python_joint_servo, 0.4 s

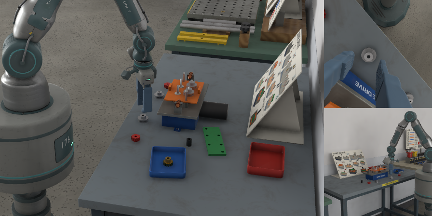R joints -28 25 131 10 25 -14, 374 205 63, -4 7 -100, -54 84 8, 49. Torso joints 208. Base. Camera 867 -1450 941, -22 86 -46, 97 25 2
arm.servo_j([-0.490, 0.434, 2.280, 0.182, 0.434, -0.251])
arm.gripper.move(0.049)
torso.move(0.208)
base.move(0.000, 0.000, 0.000)

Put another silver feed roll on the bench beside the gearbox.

arm.servo_j([-0.474, 0.382, 2.065, 0.111, 0.711, -0.280])
arm.gripper.move(0.046)
